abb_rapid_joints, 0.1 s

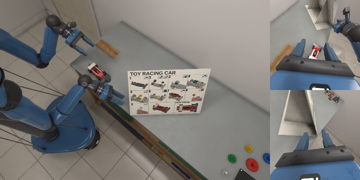R joints -5 -8 130 132 83 11, 473 -345 105, 53 -69 -49, -47 -72 50, 45. L joints -14 12 137 37 -101 158, 469 -17 219, 41 -71 -57, -87 -50 0, 64. Torso joints 557. Base. Camera 344 -700 1002, 23 36 -90, 83 -56 -2
T_ROB_R: MoveAbsJ [-5.1,-7.8,130.1,132.2,82.5,10.7], vmax, fine, tool0;
T_ROB_R: g_MoveTo 45.5;
T_ROB_L: MoveAbsJ [-13.9,12.0,136.9,37.4,-101.3,157.8], vmax, fine, tool0;
T_ROB_L: g_MoveTo 64.1;
Set_torso [556.6];
Set_base [0.0,0.0,0.0];

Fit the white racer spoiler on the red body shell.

T_ROB_R: MoveAbsJ [-4.4,-7.5,129.6,132.6,81.9,10.6], vmax, fine, tool0;
T_ROB_R: g_MoveTo 46.0;
Set_base [0.0,0.1,0.0];
